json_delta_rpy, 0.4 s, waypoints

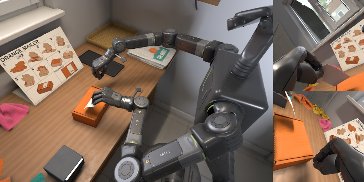R 621 -65 131, 9 11 -99, 62 78 14, 0, tips 14 39 124, 21 48 125, 4 49 125, -12 51 122, -28 53 109. L 529 130 194, 79 12 -61, -60 -9 -79, 0, tips 16 -41 123, 21 -51 126, 5 -52 125, -12 -47 121, -27 -49 109. Base. Camera 219 607 856, 17 -67 -73, -93 -34 10

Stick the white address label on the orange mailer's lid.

{"right": {"position": {"x": 0.0, "y": -0.4, "z": -0.1}, "rotation": {"roll": 0.1, "pitch": -0.2, "yaw": -0.1}, "thumb": {"thumb_x": 1.1, "thumb_y": 5.0, "thumb_z": -1.3}, "index": {"index_x": -0.7, "index_y": 0.3, "index_z": -0.5}, "middle": {"middle_x": 0.0, "middle_y": -0.3, "middle_z": -0.1}, "ring": {"ring_x": 0.0, "ring_y": 0.2, "ring_z": 0.0}, "little": {"little_x": 0.1, "little_y": 0.8, "little_z": 0.0}}, "left": {"position": {"x": 31.6, "y": -82.0, "z": 1.4}, "rotation": {"roll": 0.0, "pitch": 0.6, "yaw": 2.0}, "thumb": {"thumb_x": 1.0, "thumb_y": -11.1, "thumb_z": -3.9}, "index": {"index_x": -1.4, "index_y": 9.1, "index_z": -4.1}, "middle": {"middle_x": 0.1, "middle_y": 3.6, "middle_z": -1.6}, "ring": {"ring_x": 0.0, "ring_y": 0.2, "ring_z": -0.1}, "little": {"little_x": 0.0, "little_y": -0.7, "little_z": 0.0}}, "base": {"forward": 0.3, "left": 0.1, "turn_left": 0.0}}
